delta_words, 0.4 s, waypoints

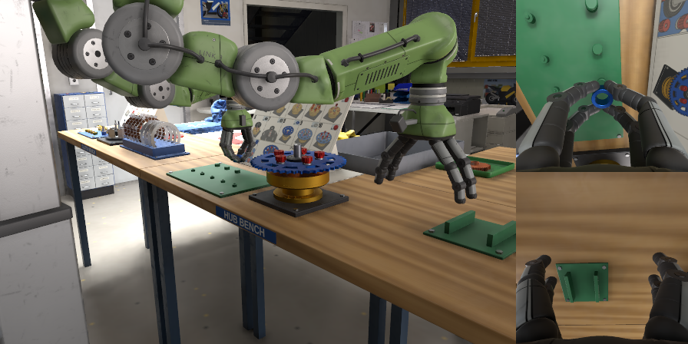R 292 222 732, 0 100 0, -60 1 80, 126, tips 19 -81 143, 18 80 143, -18 81 143, -18 -81 143. L -70 273 1270, 0 100 1, 88 0 48, 5, tips 20 10 146, 18 -11 146, -18 -9 145, -18 9 145. Base. Camera 1183, -1 25 97, 100 3 0

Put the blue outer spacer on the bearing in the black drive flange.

R near 1 tipaway 0t500499500i500501500m500500500r500500500 L right 67 up 70 near 108 tipaway 0 close 5t499491495i501516493m501510496r501489495
